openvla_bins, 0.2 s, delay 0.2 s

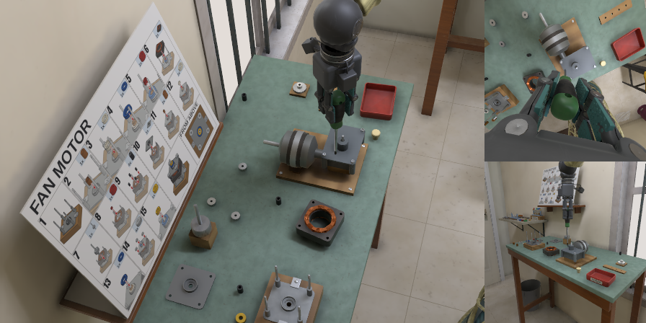R 193 -115 1334, 10 59 80, 90 -39 18, 31. Camera 1278, -9 -59 -80

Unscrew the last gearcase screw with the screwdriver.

136 130 126 136 172 189 45
